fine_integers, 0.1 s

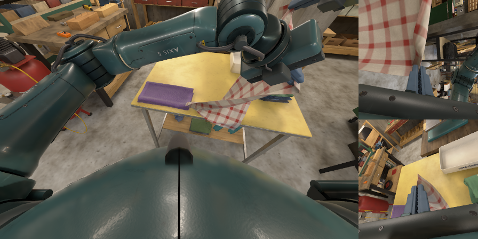R 592 -347 1230, 82 24 -52, 2 -92 -39, 2. L 337 -261 1157, 11 -84 -53, -43 -52 74, 3. Base. Head 0 54. Camera 102 0 1325, 58 0 -81, 0 -100 0
59172,-34735,123011,-24520,2291,-12832,189,33742,-26058,115657,21104,-4084,3740,291,0,0,0,-9,9481

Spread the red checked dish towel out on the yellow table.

62034,-34220,123463,-24672,1547,-13213,4,36246,-27771,115807,21206,-3256,3584,438,2,7,0,-8,9469
